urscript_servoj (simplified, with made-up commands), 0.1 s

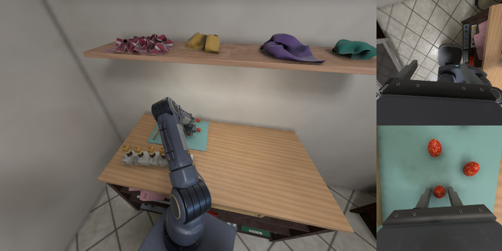R joints 34 50 -49 83 56 27 -35, 308 -704 829, 13 -32 -94, -93 -38 0, 44. L joints -12 3 6 78 -20 105 13, 370 245 1285, 0 0 -100, 0 -100 0, 110. Torso joints 558. Base. Head -64 43. Camera 8 -76 1576, 32 -65 -69, -90 -44 0
right: servoj([0.5956, 0.8778, -0.8469, 1.4489, 0.9717, 0.4637, -0.6118])
right: rq_move(152)
left: servoj([-0.2062, 0.0459, 0.0966, 1.3538, -0.3497, 1.8348, 0.2269])
left: rq_move(0)
set_torso([0.558])
set_base([0.000, 0.000, 0.0000])
set_head([-1.1190, 0.7564])

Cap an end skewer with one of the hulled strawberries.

right: servoj([0.5946, 0.8817, -0.8519, 1.4446, 0.9688, 0.4710, -0.6034])
right: rq_move(187)
set_base([0.000, 0.000, -0.0001])
